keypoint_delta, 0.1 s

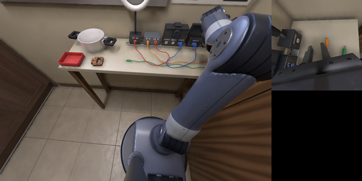R 461 352 499, 64 74 18, 27 0 -96, 27. Base. Camera 1228, 0 86 51, 100 0 0

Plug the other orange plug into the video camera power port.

R515510496512501477498501474 B500500500
